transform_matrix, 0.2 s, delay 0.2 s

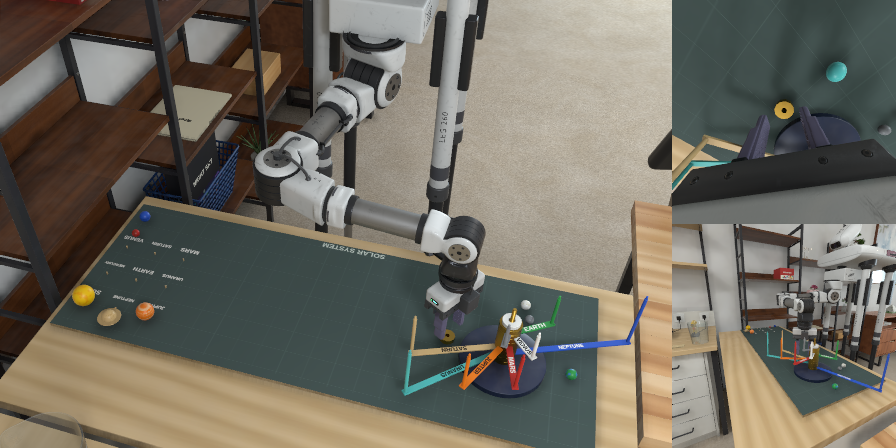R 647 267 55, 0 0 -100, -85 53 0, 43. Base. Camera 1542 305 1086, -72 -21 -66, -29 96 0
matrix: -0.532 -0.846 0.003 0.647 -0.846 0.532 0.000 0.267 -0.002 -0.002 -1.000 0.055; gripper: 0.043
base: 0.000 0.000 0.000

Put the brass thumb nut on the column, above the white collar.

matrix: -0.534 -0.846 0.003 0.647 -0.846 0.534 0.000 0.267 -0.002 -0.003 -1.000 0.049
